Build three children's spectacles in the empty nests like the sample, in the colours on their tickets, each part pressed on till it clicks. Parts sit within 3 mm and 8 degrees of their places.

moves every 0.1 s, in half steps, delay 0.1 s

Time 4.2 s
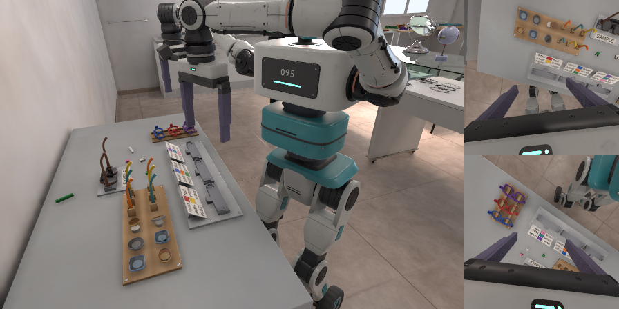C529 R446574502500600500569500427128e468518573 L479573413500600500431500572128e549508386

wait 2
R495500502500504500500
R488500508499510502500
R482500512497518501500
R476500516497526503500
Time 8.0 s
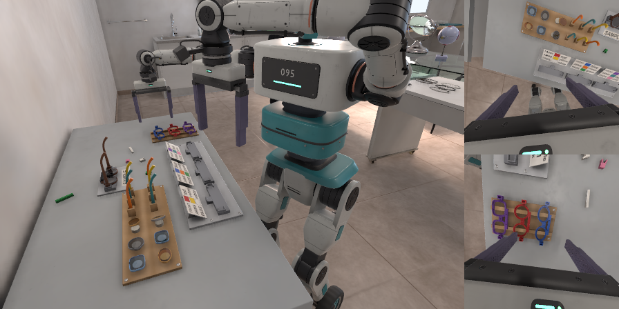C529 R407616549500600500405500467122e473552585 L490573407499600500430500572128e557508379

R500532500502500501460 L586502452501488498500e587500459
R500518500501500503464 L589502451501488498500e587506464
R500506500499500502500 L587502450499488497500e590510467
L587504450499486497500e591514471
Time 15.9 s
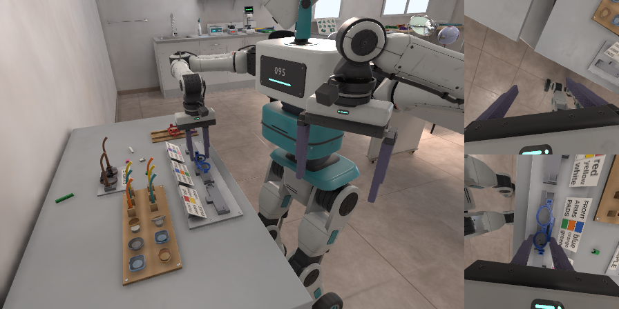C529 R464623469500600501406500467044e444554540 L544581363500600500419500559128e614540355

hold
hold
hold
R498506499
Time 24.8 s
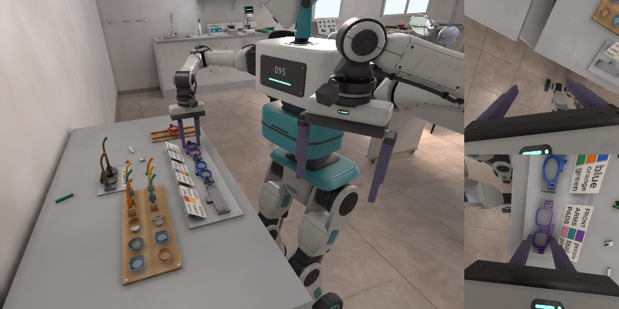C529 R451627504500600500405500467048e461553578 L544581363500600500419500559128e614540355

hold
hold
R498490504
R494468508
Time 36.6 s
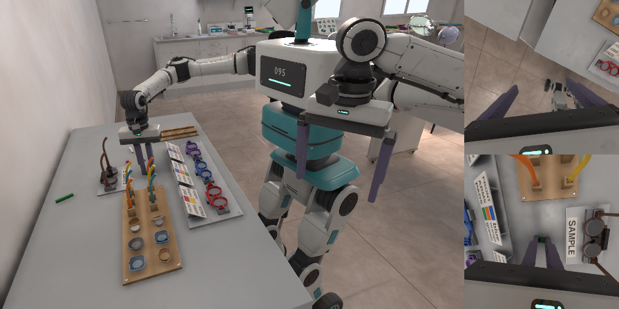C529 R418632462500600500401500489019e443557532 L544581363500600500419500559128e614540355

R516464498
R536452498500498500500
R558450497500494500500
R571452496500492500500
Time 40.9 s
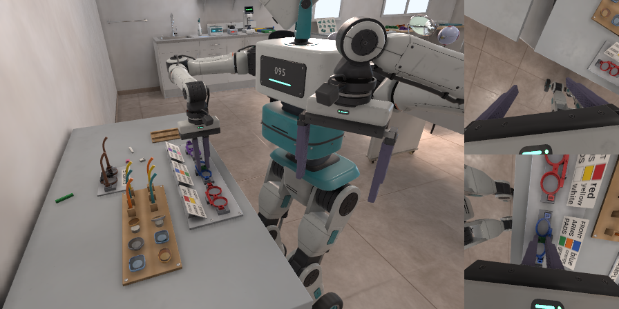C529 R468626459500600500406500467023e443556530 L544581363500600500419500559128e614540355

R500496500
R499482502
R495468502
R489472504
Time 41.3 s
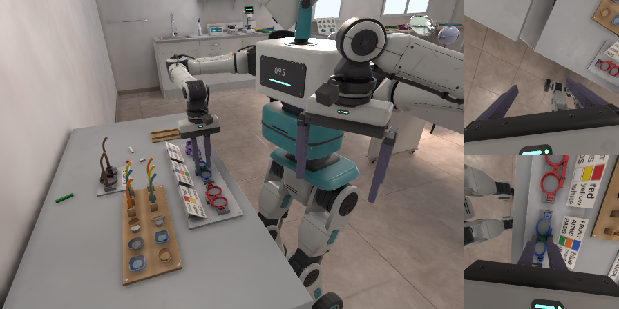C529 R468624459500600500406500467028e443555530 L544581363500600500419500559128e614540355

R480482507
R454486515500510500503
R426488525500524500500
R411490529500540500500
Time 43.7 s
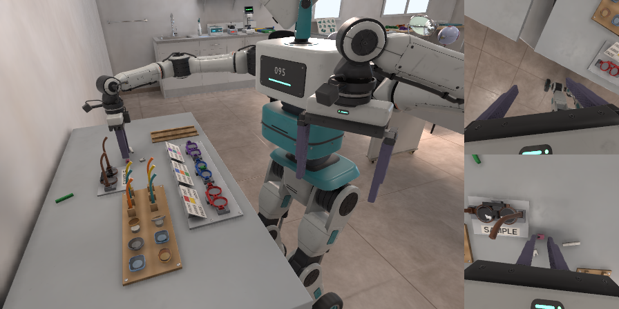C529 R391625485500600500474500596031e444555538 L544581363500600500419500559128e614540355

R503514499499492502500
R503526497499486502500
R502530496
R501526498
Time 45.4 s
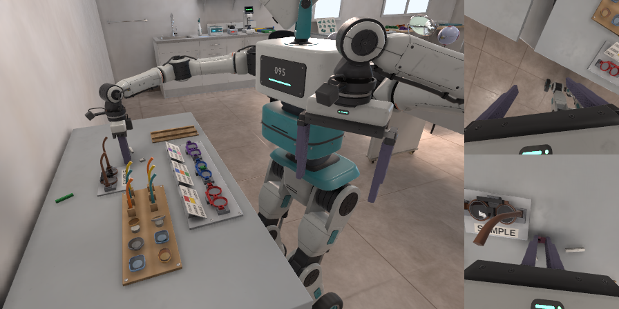C529 R392632484499600500468500595019e444557538 L544581363500600500419500559128e614540355

R544460508498486499500
R570462515501472498500
R582468518501454498500
R582472518499440497500e515482556
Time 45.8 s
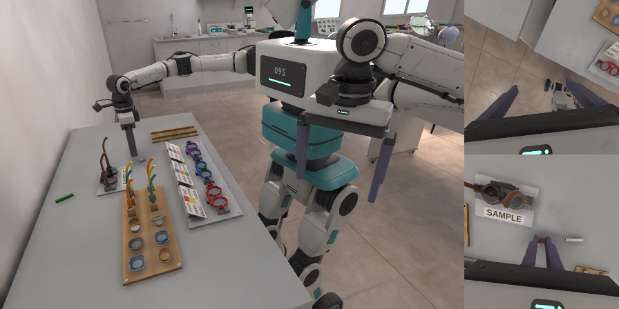C529 R401624486499600500457499590019e446554547 L544581363500600500419500559128e614540355

R578476516499432497500
R572478514501430498500
R568482514501430498500
R565488515501430498500
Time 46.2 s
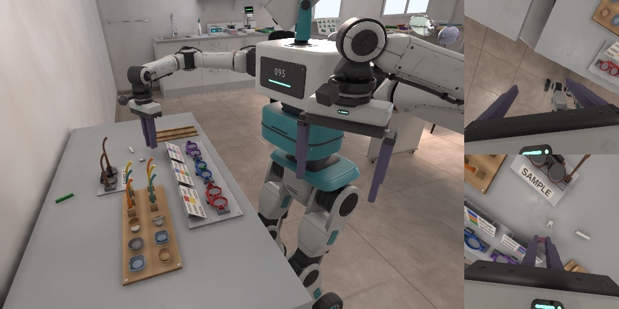C529 R418618490499600500420499559019e449551559 L544581363500600500419500559128e614540355

R566492513501430498500
R568498514501432498500
R574508516501432498500
R578512516501434498500
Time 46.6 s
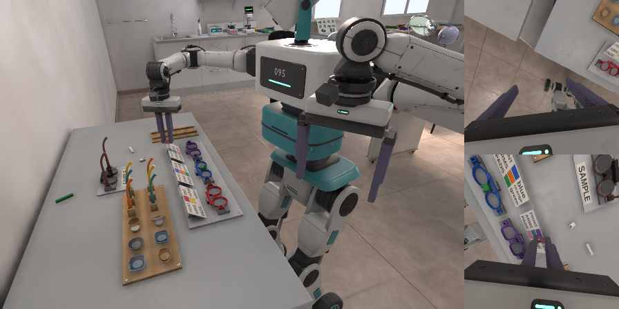C529 R435617493499600500400499503019e454552568 L544581363500600500419500559128e614540355

R576512515501448498500e514496523
R570514515501466498500
R554516512501482498500
R534518508
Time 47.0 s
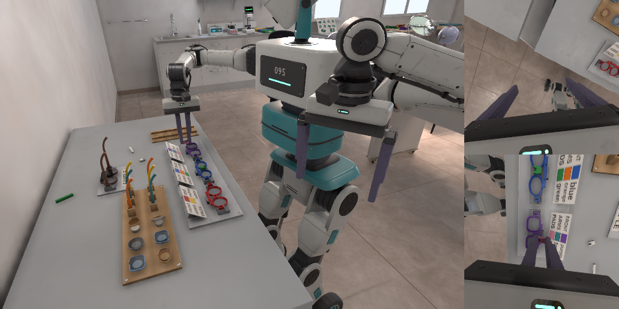C529 R451620497499600500405499468019e456552572 L544581363500600500419500559128e614539355

R516510503
hold
R500500500
hold
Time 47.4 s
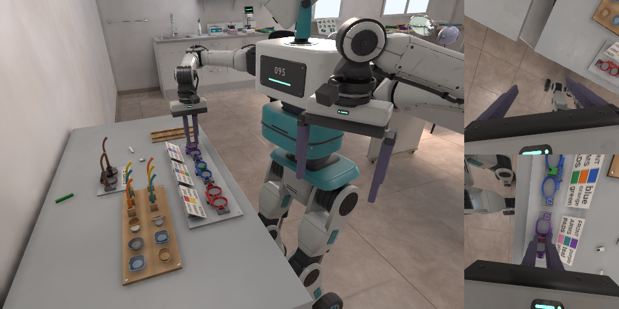C529 R454622497500600500405500467019e457552572 L544581363500600500419500559128e614540355

hold
R500506500
R500510500498502499500
R500514500
R499516502
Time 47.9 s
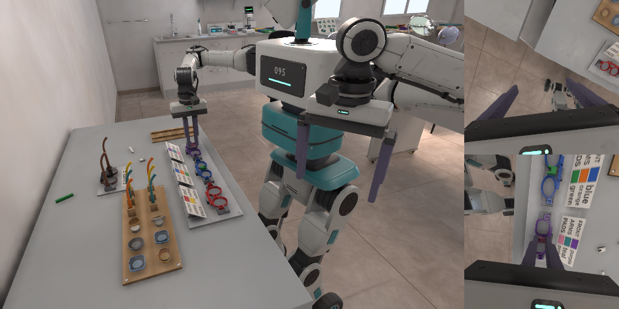C529 R454623497500600500405500468019e457552573 L544581363500600500419500559128e614540355

R500512500
R498508499
R500506500
hold
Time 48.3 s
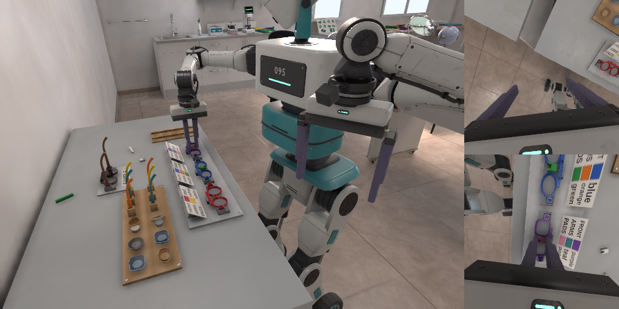C529 R454626497500600500405500468019e457553573 L544581363500600500419500559128e614540355

hold
R500508500
R500514500
R500518500
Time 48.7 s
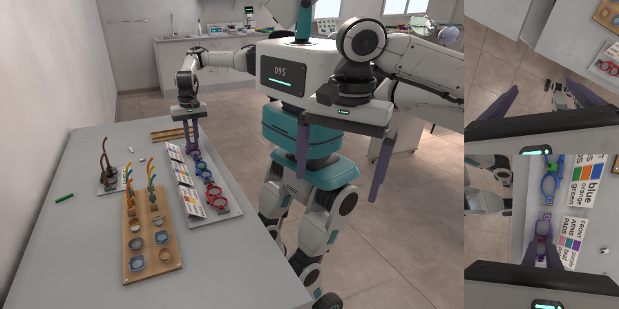C529 R454626497500600500405500468019e457553573 L544581363500600500419500559128e614539355

R500524500
hold
R500522500
R500510500501500498500
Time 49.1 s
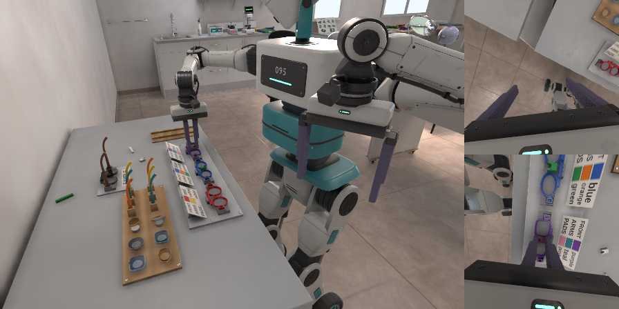C529 R454626497500600500405499468019e457554573 L545581363500600500419500559128e614539355

R500496500
R500494500
hold
hold
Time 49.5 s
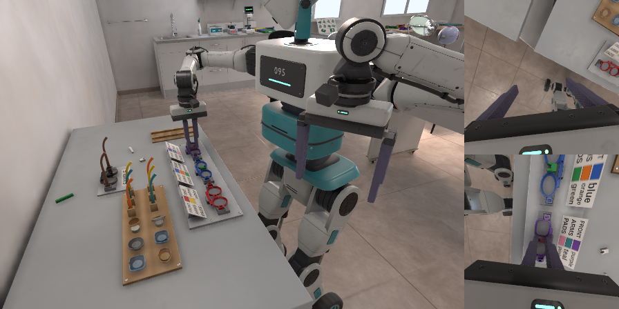C529 R454626497500600500405500468019e457554572 L544581363500600500419500559128e614540355

hold
R500502500
R500506500500500500510
R500504500500500500509
hold
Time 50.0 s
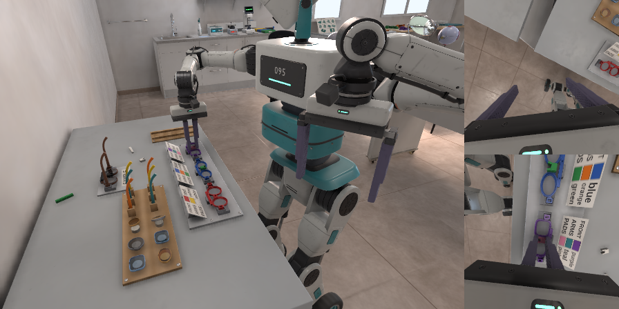C529 R454626497500600500405500468019e457554572 L544581363500600500419500559128e614539355

R500500500
R500498500
R498482499
R494466499
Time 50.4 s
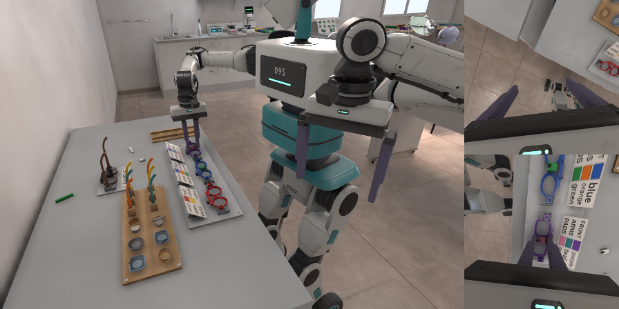C529 R454625497500600500405500468028e457554572 L544581363500600500419500559128e614540355

R486470498
R472480494500498500503
R444484484500492500500
R414486478500484500500
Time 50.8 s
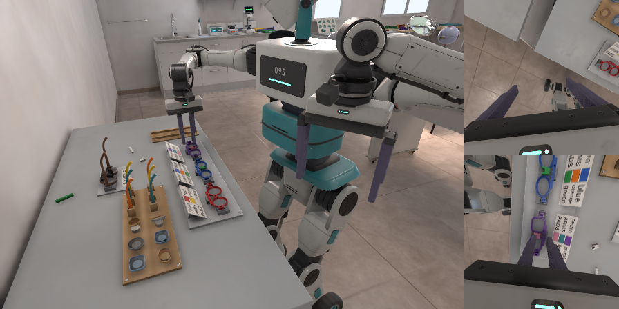C529 R447619496500600500406500466031e456552570 L544581363500600500419500559128e614540355

R399490476500478500500e475492461
R397496476499474502500e477492457
R402504475499472502500
R405514477499474502500
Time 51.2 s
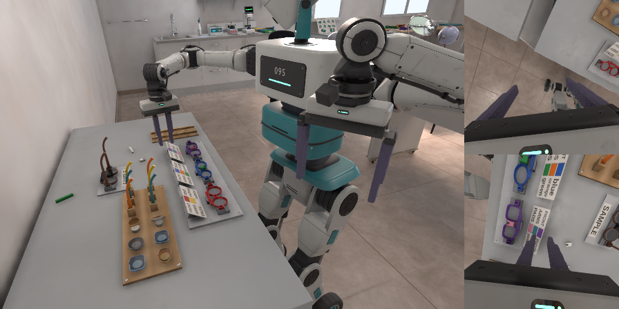C529 R425618490501600500414501449031e450551561 L544581363500600500419500559128e614540355

R415526481499480502500
R426532484501486503500
R443530486501492503500
R456524490
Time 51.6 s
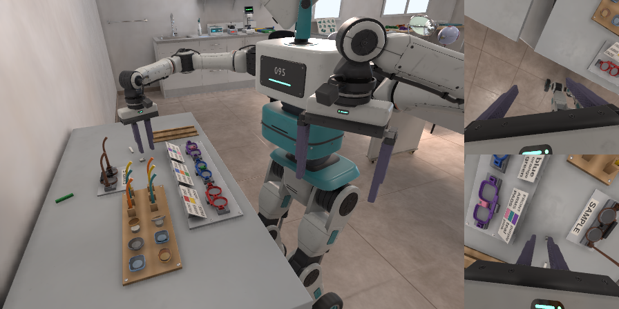C529 R410623487501600501420501439031e447553553 L544581363500600500419500559128e614540355

R476514496
hold
hold
hold
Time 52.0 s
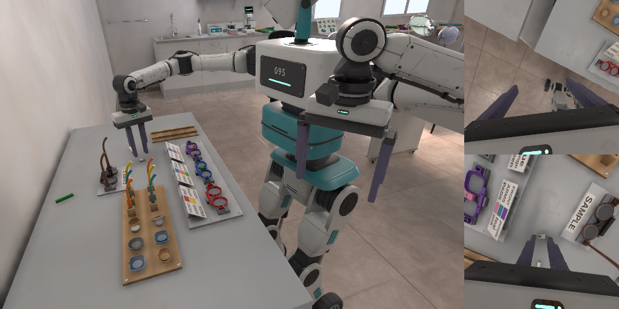C529 R405625486500600500421501439031e446554549 L544581363500600500419500559128e614540355

R501514498499490502500
R502528496499484502500
R502532496500490500500
R501526498
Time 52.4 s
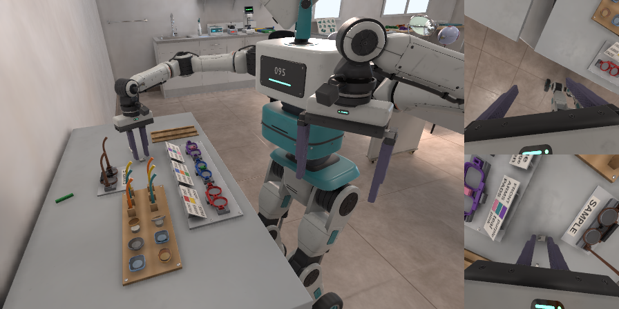C529 R406629485500600500425500434031e446555549 L544581363500600500419500559128e614540355

R500514500
hold
hold
R500502500500500500469
hold
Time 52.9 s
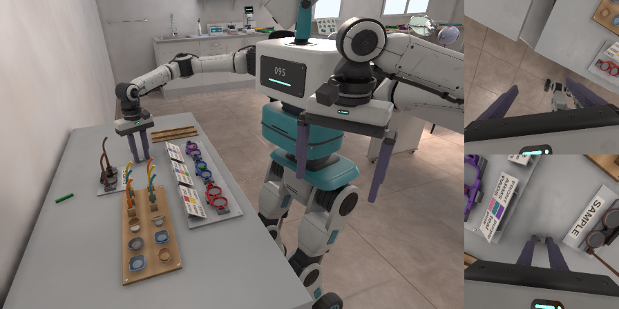C529 R406632485500600500426500433031e446557548 L544581363500600500419500559128e614540355

R500500500
hold
hold
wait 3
R503486497
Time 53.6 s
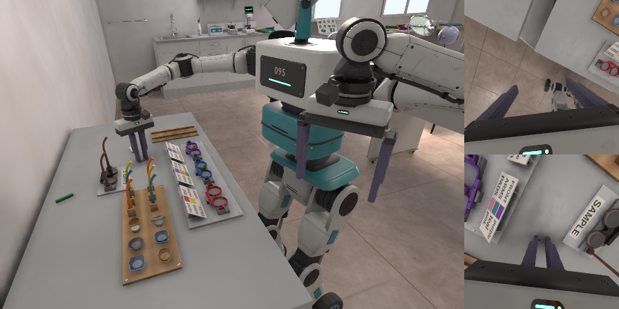C529 R406632485500600500426500433019e446557548 L544581363500600500419500559128e614540355

R510472491
R527468477
R545470461
R562472446500504500500
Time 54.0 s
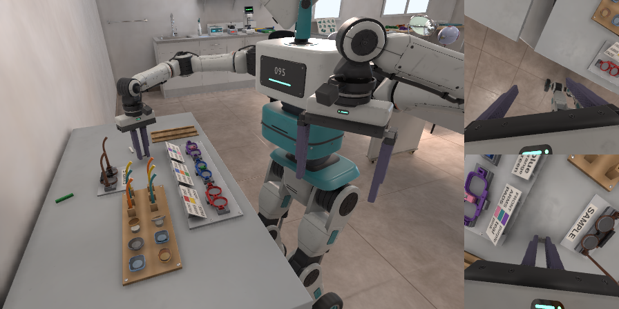C529 R410626482500600500426500433019e446555548 L544581363500600500419500559128e614540355

R571470437498508499500e492484468
R576470435501512498500
R577472433501514498500
R577478431498514499500
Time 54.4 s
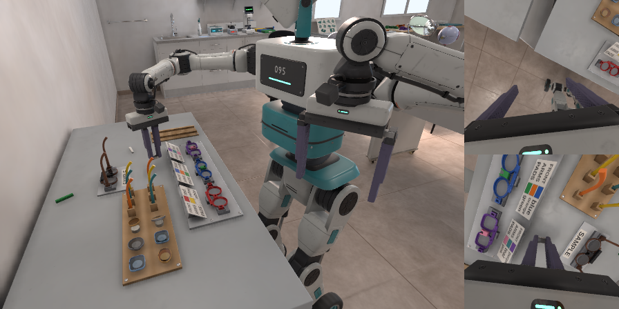C529 R426620468499600500421500439019e444552542 L544581363500600500419500559128e615539355

R579484432498516499500
R579492432501518498500
R577498431501518498500
R577502431498518499500e502496429
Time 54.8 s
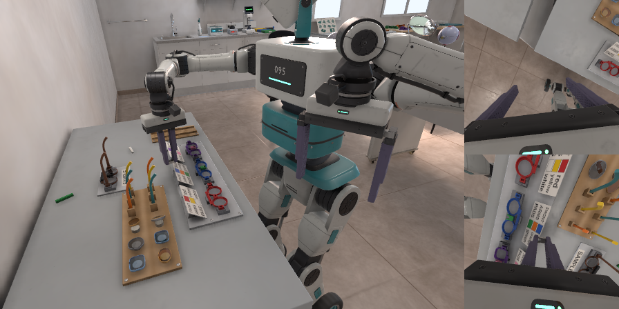C529 R443617452500600500414500449019e443551529 L544581363500600500419500559128e615539355

R579506432498516499500
R579506432500516500500
R580508430500516500500
R579510432498512499500
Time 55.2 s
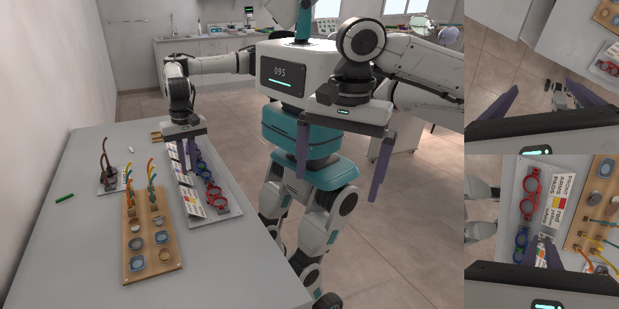C529 R463618435499600501407500462019e446551508 L544581363500600500419500559128e614540355

R576508435498510499500
R564508443498508499500
R553508453
R538510468
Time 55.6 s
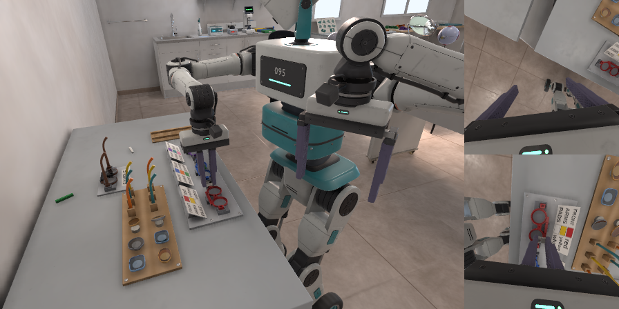C529 R477620423500600500406500467019e450552495 L544581363500600500419500559128e614540355

R524514480
R511510489
hold
hold
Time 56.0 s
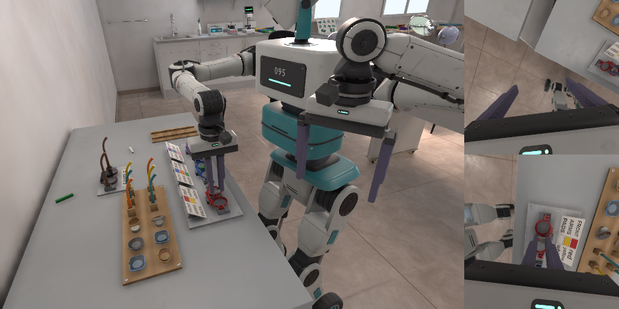C529 R481622419500600500406500467019e454554489 L544581363500600500419500559128e614540355

hold
R499504502
R498510504
R499514502
R500514500500502500500
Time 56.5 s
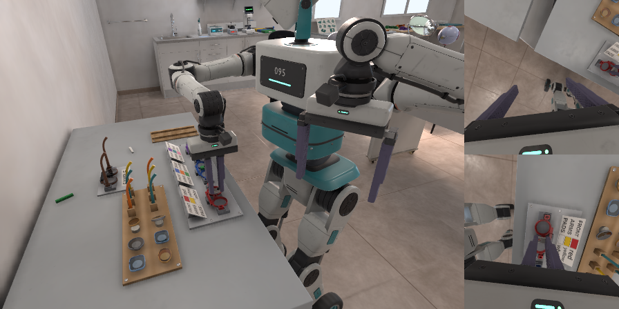C529 R481623420500600500406500467019e453554490 L544581363500600500419500559128e614540355

R498512499
R498510499
R500506500
hold
